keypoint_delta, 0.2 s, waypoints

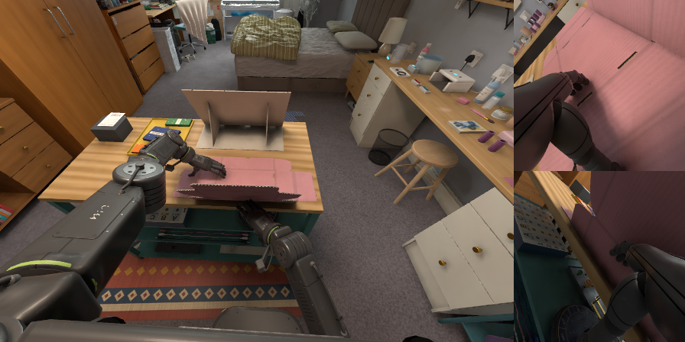R -21 581 268, -24 92 31, -56 -39 73, 81, tips 13 -31 89, 18 110 90, 3 111 90, -11 111 88, -25 104 72. L -205 604 488, 1 100 1, -100 1 4, 81, tips 12 31 89, 18 -110 90, 2 -112 90, -11 -111 88, -26 -105 70. Base. Camera 1401, 0 76 66, 100 0 0

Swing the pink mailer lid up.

R473486535529494454537534475t501499500i500500500m500499500r500499501l499503495 L503509500494498497494503497t500499501i500500500m502509507r500500500l500500500 B500501500
